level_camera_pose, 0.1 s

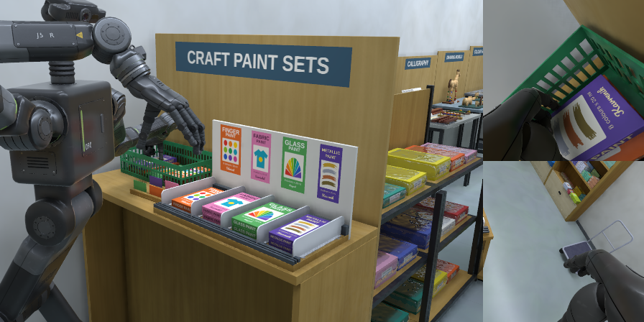R -137 208 877, 0 100 0, 99 0 -14, 96, tips 15 -12 123, 21 106 124, 4 106 125, -13 107 122, -28 104 102. L -396 566 2067, -5 100 -6, 74 0 -67, 58, tips 15 3 124, 15 -96 125, 7 -43 66, -10 -40 58, -21 -40 53. Base. Camera 613, 0 26 97, 100 -2 0
R466552469500600500599500486096t500500500i500500500m500500500r500500500l500500500 L401641767495600494574500433058t500500500i500500500m500500500r500500500l500500500 B500500500

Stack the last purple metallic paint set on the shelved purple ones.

L401639767495600494574500433043t501484502i501517501m500500498r500499498l500499499
